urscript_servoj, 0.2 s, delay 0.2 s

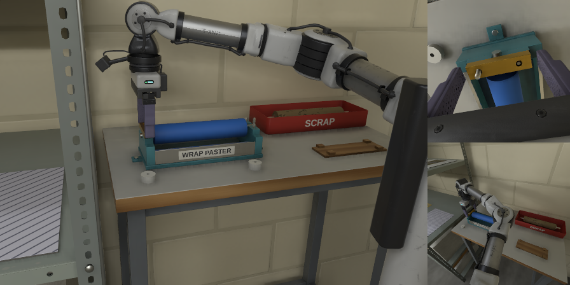R joints -19 101 -84 72 -81 98 -15, 587 504 82, -1 1 -100, 96 28 0, 90. Torso joints 554. Camera -228 385 350, 94 -4 -35, -3 -100 3
servoj([-0.3245, 1.7608, -1.4703, 1.2543, -1.4148, 1.7115, -0.2566])
rq_move(47)
set_torso([0.554])

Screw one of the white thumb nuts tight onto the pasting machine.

servoj([-0.3292, 1.7843, -1.4512, 1.2527, -1.3977, 1.7364, -0.3079])
